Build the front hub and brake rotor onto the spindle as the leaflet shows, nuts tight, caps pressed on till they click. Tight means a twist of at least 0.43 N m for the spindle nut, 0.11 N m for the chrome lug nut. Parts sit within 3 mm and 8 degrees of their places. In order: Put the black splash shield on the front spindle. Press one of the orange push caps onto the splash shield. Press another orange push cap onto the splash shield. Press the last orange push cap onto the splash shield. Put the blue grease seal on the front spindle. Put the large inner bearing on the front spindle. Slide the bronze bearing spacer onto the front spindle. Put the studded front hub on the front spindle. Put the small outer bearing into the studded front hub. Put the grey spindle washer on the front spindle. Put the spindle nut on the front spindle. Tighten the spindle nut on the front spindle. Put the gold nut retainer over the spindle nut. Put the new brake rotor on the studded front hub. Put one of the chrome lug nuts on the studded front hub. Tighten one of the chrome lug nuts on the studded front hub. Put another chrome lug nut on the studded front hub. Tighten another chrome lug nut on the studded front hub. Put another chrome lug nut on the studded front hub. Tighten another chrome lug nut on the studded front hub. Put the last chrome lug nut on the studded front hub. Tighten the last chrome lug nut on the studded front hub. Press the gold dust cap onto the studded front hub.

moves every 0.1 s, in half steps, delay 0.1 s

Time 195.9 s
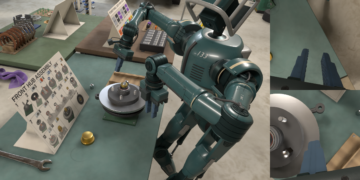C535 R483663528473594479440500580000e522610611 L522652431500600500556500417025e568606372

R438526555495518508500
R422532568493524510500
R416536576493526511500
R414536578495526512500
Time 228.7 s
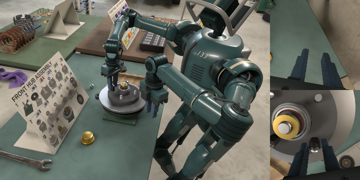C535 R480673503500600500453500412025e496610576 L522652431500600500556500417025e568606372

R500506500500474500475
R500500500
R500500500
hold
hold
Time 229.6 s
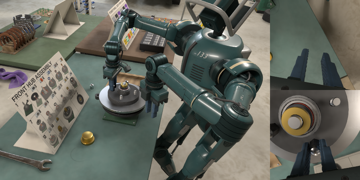C535 R480674503500600500463500407018e496610576 L522651431500600500556500417025e568606372

hold
R500500498500548500500
R498500498500596500500
R498500498500614500500
R498500498502616500500e500488496
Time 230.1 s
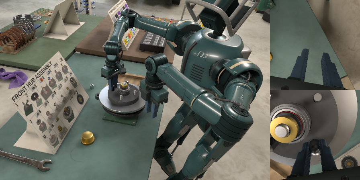C535 R480674503500600500427500432018e496610576 L522651431500600500556500417025e568606372

R498500496502618500500
R500500496502620500500
R500500496502618500500
R500500496502618500500e500488496
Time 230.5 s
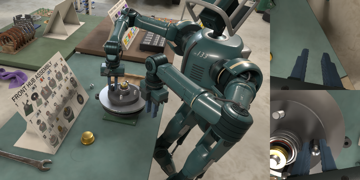C535 R480674503500600499401500510018e496609576 L522651431500600500556500417025e568606372

R500500496502618498500
R500500496502618498500
R500500496502620498500
R500500494502616498500e499488490
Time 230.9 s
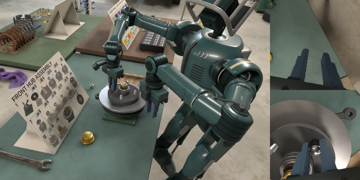C535 R480674503500600499452500588018e496607575 L522651431500600500556500417025e568606372

R500500494502618498500
R500500494502612500500
R502500494502582500500
R502500494500546498500
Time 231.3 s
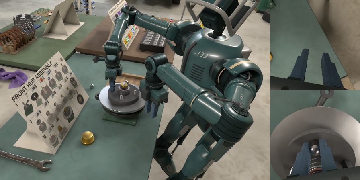C535 R479674503500600500524500597018e496605575 L522651431500600500556500417025e568606372

R500500494500528498500
R500500494500524500500
R500500494500516500500
hold
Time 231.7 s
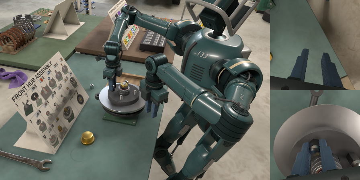C535 R479674503500600500537500593018e496605574 L522651431500600500556500417025e568606372

hold
R500498494500508500510
R502498496500506500507
R502498498
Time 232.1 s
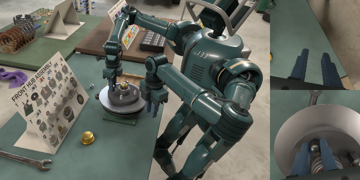C535 R480674503500600500539500592025e496605574 L522652431500600500556500417025e568606372

R500500502
hold
hold
hold
hold
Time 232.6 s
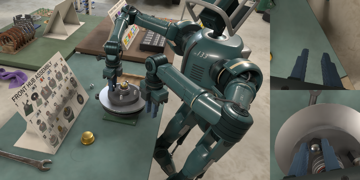C535 R480674503500600500540500592025e496605574 L522651431500600500556500417025e568606372

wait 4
R498480504
R495462510500500500512
R484460529500496500500
R470470550500490498500e519490542
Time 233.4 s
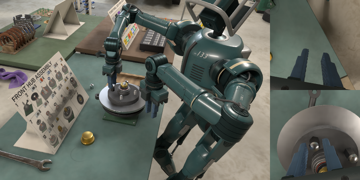C535 R478668506500600500539500592037e498603577 L522652430500600500556500417025e568606372

R454490575500486498500e524500554
R447510588500484500500
R445520594500484500500
R444524596500482500500
